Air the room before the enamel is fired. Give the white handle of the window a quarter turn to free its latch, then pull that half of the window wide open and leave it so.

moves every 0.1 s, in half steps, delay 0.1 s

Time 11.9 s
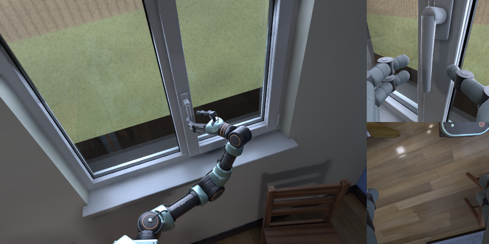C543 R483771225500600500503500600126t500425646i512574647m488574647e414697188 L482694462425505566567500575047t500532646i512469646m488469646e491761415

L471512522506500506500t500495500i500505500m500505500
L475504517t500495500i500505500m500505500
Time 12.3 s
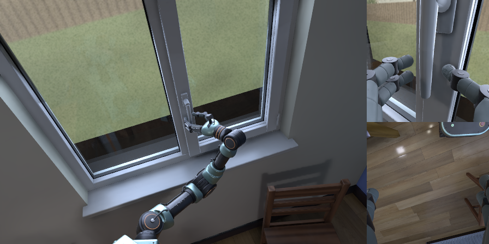C543 R483771225500600500503500600126t500425646i512574647m488574647e414697188 L478697467425499567567500575035t500527646i512474646m488474646e482766423

L496498502t500495500i500505500m500505500
L494498502t500495500i500505500m500505500
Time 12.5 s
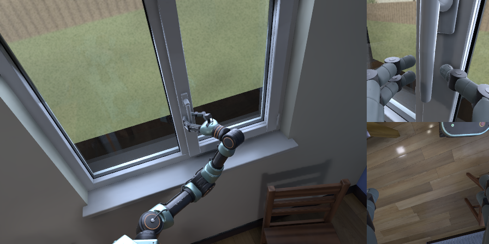C543 R483771225500600500503500600126t500425646i512574647m488574647e414697189 L477697468425499567567500575030t500524646i512477646m488477646e481766424

Lt500495500i500505500m500505500
L492500502t500495500i500505500m500505500
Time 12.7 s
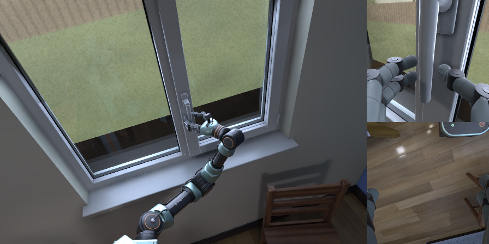C543 R483771225500600500503500600126t500425646i512574647m488574647e414697189 L477697468425499567567500575024t500521646i512480646m488480646e481766424

Lt500495500i500505500m500505500
L494498502t500495500i500505500m500505500
